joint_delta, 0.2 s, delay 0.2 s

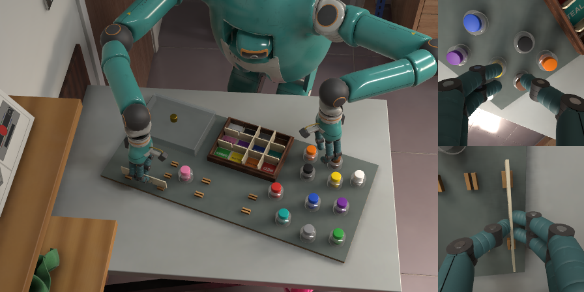R joints 104 38 -68 64 82 -88 44, 634 -94 53, 7 0 -100, 100 6 7, 0, tips 0 -7 145, 12 7 146, -12 7 146. L joints 76 100 -42 121 -76 91 -87, 407 352 146, 0 0 -100, -66 -75 0, 22, tips 0 20 145, 12 -19 147, -12 -19 147. Torso joints 407. Base. Camera 1479 630 1577, -53 -30 -79, -45 89 -3

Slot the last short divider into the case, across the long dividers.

R532521526546522457443500t500528482i500477487m500478488 L500500500500500500500501t500500500i500499500m500499500 B500500500
